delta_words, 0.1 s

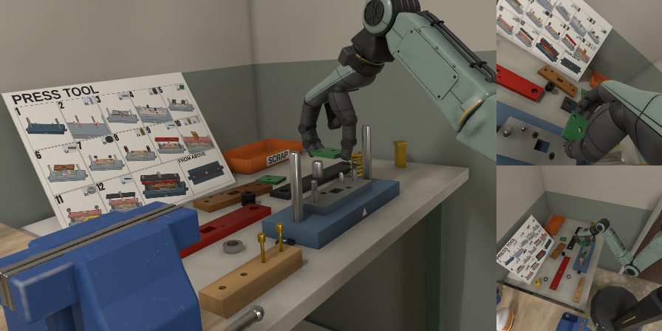R 140 195 860, 0 100 0, -62 0 78, 52, tips 20 20 149, 31 91 150, 8 92 150, -13 51 67. Base. Camera 306, -2 24 97, 100 8 0

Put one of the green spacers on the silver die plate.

R right 28 up 5 near 4 ccw 8 close 15t501524496i499488498m500488497r500499501 B500500500
